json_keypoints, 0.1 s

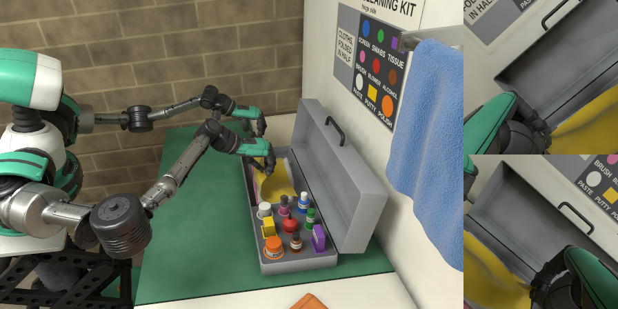R 684 -148 141, 27 -2 -96, 96 -7 28, 0, tips 17 37 124, 22 51 126, 8 48 126, -13 47 121, -27 49 109. L 735 48 131, 28 -8 -96, -92 26 -30, 0, tips 16 -36 123, 22 -48 125, 4 -44 124, -12 -47 122, -28 -49 110. Base. Camera 432 -885 707, 17 82 -55, 96 -27 -10
{"right": {"points": [650.5, -144.9, 256.6, 673.9, -146.8, 138.5, 693.1, -148.2, 144.0], "thumb": [17.2, 37.0, 123.8], "index": [21.7, 50.9, 125.7], "middle": [7.8, 48.1, 125.7], "ring": [-12.6, 46.7, 121.4], "little": [-27.4, 48.7, 109.1]}, "left": {"points": [700.4, 57.7, 245.8, 725.4, 50.6, 128.2, 743.8, 45.4, 134.2], "thumb": [16.5, -36.4, 123.4], "index": [21.6, -48.1, 125.0], "middle": [4.3, -44.2, 123.8], "ring": [-12.3, -46.8, 121.7], "little": [-27.9, -49.3, 109.6]}, "base": [0.0, 0.0, 0.000]}

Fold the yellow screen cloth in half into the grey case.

{"right": {"points": [639.7, -143.3, 263.1, 659.4, -145.1, 144.3, 678.8, -146.5, 149.3], "thumb": [19.8, 68.5, 108.6], "index": [18.9, 31.9, 116.5], "middle": [5.3, 38.4, 120.0], "ring": [-12.6, 47.0, 121.4], "little": [-27.5, 48.3, 109.1]}, "left": {"points": [690.4, 58.3, 254.8, 711.7, 51.8, 136.5, 730.3, 46.5, 141.8], "thumb": [19.4, -66.3, 109.3], "index": [18.6, -29.7, 115.6], "middle": [5.0, -38.2, 120.1]}}
